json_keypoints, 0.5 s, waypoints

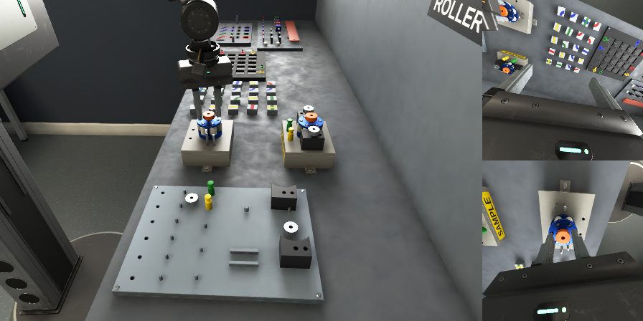R 514 -4 93, 0 0 -100, -98 -20 0, 33. L 590 229 331, 0 0 -100, 0 100 0, 110. Base. Camera 573 -646 449, 2 79 -62, 100 -3 -2
{"right": {"points": [513.8, -4.0, 213.3, 539.8, 1.3, 93.3, 488.1, -9.2, 93.3]}, "left": {"points": [590.5, 229.3, 451.5, 590.3, 294.3, 331.4, 590.3, 164.3, 331.5]}, "base": [0.0, 0.0, 0.000]}

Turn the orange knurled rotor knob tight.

{"right": {"points": [513.6, -3.9, 213.4, 516.7, 22.3, 93.4, 510.2, -30.1, 93.4]}, "left": {"points": [590.2, 229.2, 451.8, 590.2, 294.2, 331.8, 590.2, 164.2, 331.8]}, "base": [0.1, 0.0, 0.000]}
